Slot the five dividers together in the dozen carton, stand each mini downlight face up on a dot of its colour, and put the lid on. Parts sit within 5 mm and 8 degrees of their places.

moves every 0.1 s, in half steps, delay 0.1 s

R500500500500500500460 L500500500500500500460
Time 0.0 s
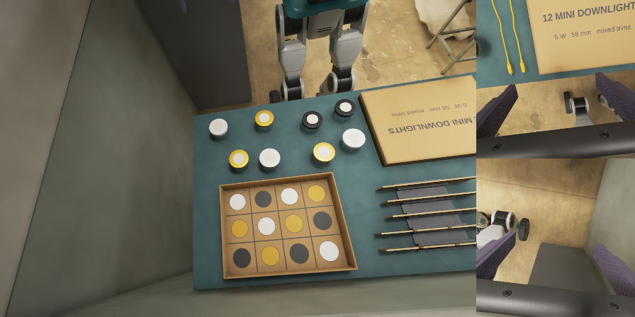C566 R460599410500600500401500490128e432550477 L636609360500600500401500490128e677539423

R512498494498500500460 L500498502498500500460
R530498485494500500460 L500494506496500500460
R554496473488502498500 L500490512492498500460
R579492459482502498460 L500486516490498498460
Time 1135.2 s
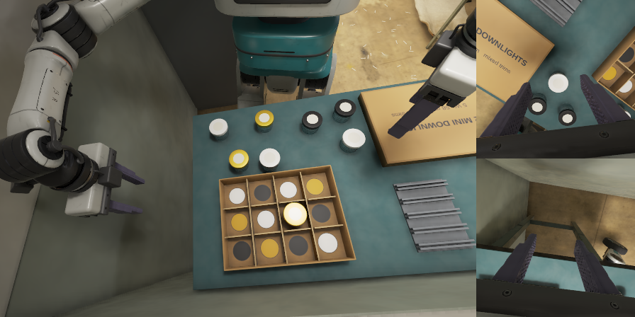C566 R416625279500600500491500600063e398566352 L566606310500600500436500423080e635546341

L478552518
L470570525
L466584529
L464592529e475504464
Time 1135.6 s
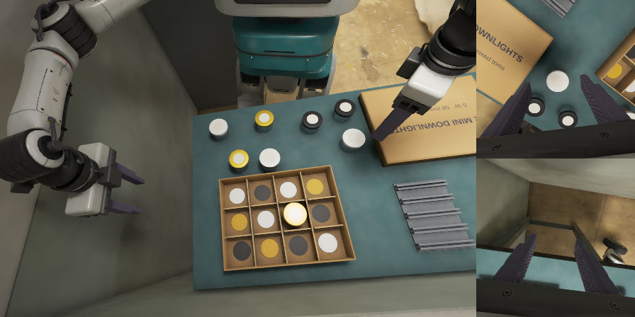C566 R416625279500600500491500600063e398566352 L562617314500600500436500423080e633547337

L470586525
L478574518
L488556510
L496538504
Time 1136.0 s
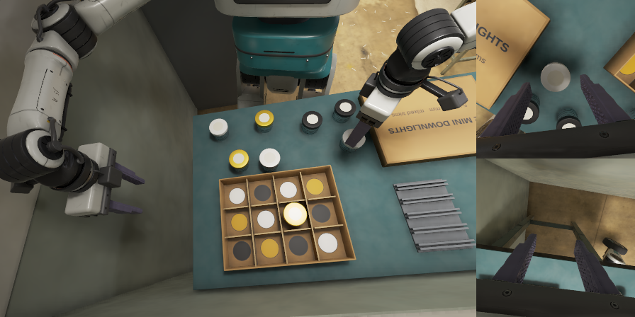C566 R416625279500600500491500600063e398566352 L555635319501600500436500423080e627549329

L498520502
hold
hold
hold
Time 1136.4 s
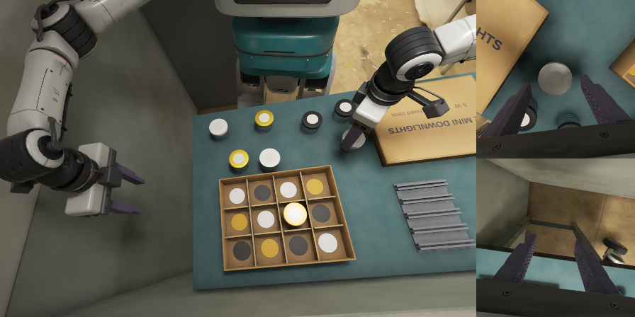C566 R416625279500600500491500600063e398566352 L555641320500600500436500423080e626551327

hold
L506484494
L512466490
L518448486
L524430482e523482536
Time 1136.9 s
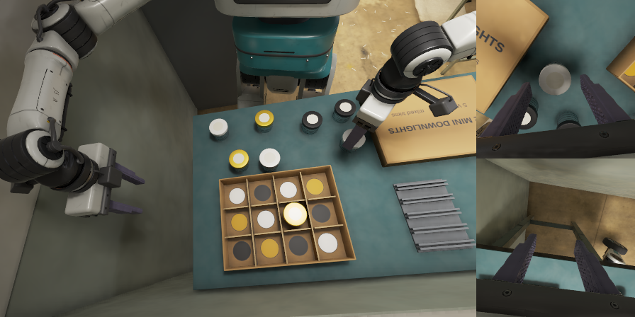C566 R416625279500600500491500600063e398566352 L556637319500600500436500423080e628550329

L528414476
L532406473
L530412475
L526424480
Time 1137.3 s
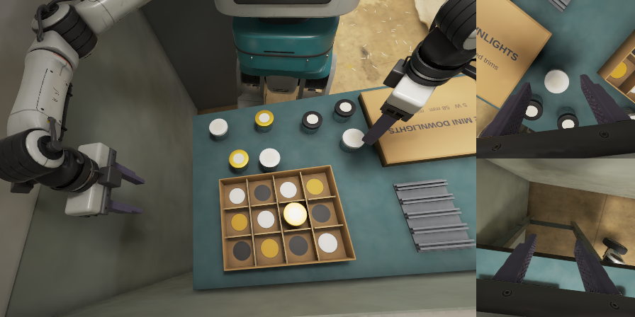C566 R416625279500600500491500600063e398566352 L562619314499600500436499423080e634548338

L518444484
L512464490
L506484496
hold
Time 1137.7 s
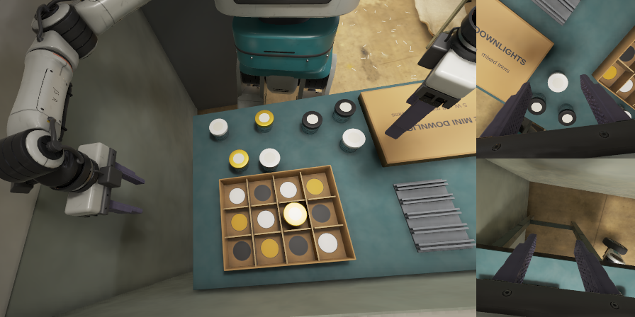C566 R416625279500600500491500600063e398566352 L566606311500600500436500423080e635546340

L500500498
hold
L500502500
L494516506
